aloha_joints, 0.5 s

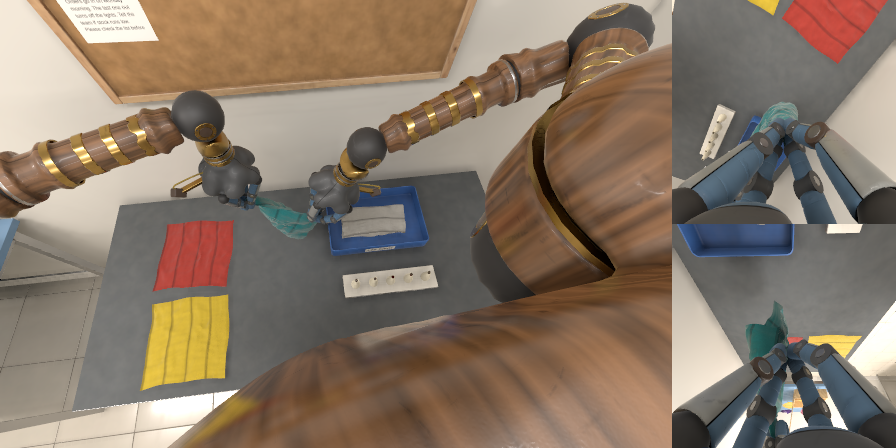R joints 65 86 -126 137 53 -45 -31, 457 -158 1137, 15 39 -91, -42 86 30, 1, tips 0 -7 182, 13 4 180, 4 14 183, -9 2 183. L joints 29 77 -97 117 75 -89 -37, 534 1 1211, 0 0 -100, 58 81 0, 2, tips 0 10 182, 9 0 183, 2 -11 184, -10 2 183. Torso joints 637. Base. Head -28 64. Camera 93 -31 1860, 38 -20 -90, -46 -89 0
[0.501, 1.350, -1.701, 2.041, 1.311, -1.558, -0.639, 0.01, 0.000, 0.010, 0.182, 0.009, 0.000, 0.183, 0.002, -0.011, 0.184, -0.010, 0.002, 0.183, 1.138, 1.505, -2.200, 2.386, 0.932, -0.783, -0.545, 0.01, 0.000, -0.007, 0.182, 0.013, 0.004, 0.180, 0.004, 0.014, 0.183, -0.009, 0.002, 0.183, 0.637, 0.000, 0.000, 0.000, -0.480, 1.119]

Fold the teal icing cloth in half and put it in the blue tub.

[0.491, 1.370, -1.737, 2.021, 1.317, -1.517, -0.932, 0.00, 0.000, -0.017, 0.164, -0.031, 0.000, 0.157, 0.000, 0.031, 0.157, 0.032, 0.000, 0.157, 0.990, 1.633, -2.122, 2.397, 1.115, -0.974, -0.465, 0.00, 0.000, 0.021, 0.165, -0.021, 0.000, 0.157, 0.000, -0.025, 0.155, 0.030, 0.000, 0.157, 0.637, 0.000, 0.000, 0.000, -0.480, 1.119]
